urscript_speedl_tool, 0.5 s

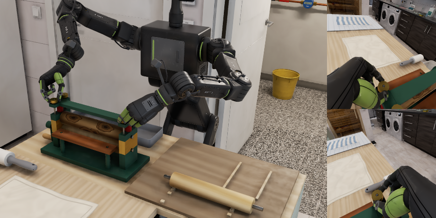R -379 577 1291, 26 71 -66, -93 0 -36, 8, tips 15 31 123, 15 63 125, 6 44 64, -10 41 57, -22 41 52. L -110 574 1146, -55 71 44, 62 0 78, 7, tips 13 -33 123, 15 -66 125, 6 -44 67, -9 -40 59, -21 -40 54. Base. Camera 1648, 1 42 91, 100 -3 0

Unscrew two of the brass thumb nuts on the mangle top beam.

speedl(in_tool([0.000, 0.001, 0.001, 0.45, -0.01, -0.44]), a=5) # right
rq_move(255) # right
set_thumb([0.000, 0.000, 0.000]) # right
set_index([-0.001, 0.001, 0.003]) # right
set_middle([0.000, 0.001, -0.002]) # right
set_ring([0.001, 0.003, -0.002]) # right
set_little([0.000, 0.000, 0.000]) # right
speedl(in_tool([0.000, 0.002, 0.004, 0.44, -0.01, -0.45]), a=5) # left
rq_move(255) # left
set_thumb([0.001, 0.002, 0.001]) # left
set_index([0.000, 0.000, 0.000]) # left
set_middle([0.000, -0.002, -0.006]) # left
set_ring([-0.002, -0.003, -0.006]) # left
set_little([-0.001, -0.003, -0.006]) # left
set_base([0.000, 0.000, -0.002])
